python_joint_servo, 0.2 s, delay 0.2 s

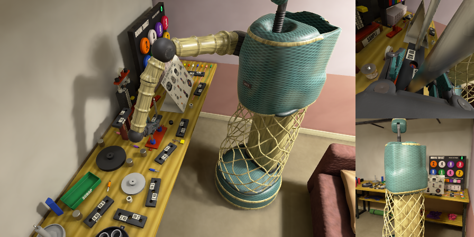R joints 108 0 4 81 -35 -88 -14, 668 -312 156, -69 -57 -45, -64 77 1, 56. Torso joints 746. Base. Camera 1043 709 1194, -35 -64 -69, -84 54 -7
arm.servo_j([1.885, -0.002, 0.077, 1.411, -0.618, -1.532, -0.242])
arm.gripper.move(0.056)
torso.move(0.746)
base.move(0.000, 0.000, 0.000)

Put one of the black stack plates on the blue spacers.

arm.servo_j([1.798, 0.000, 0.084, 1.346, -0.633, -1.521, -0.225])
arm.gripper.move(0.046)
torso.move(0.747)
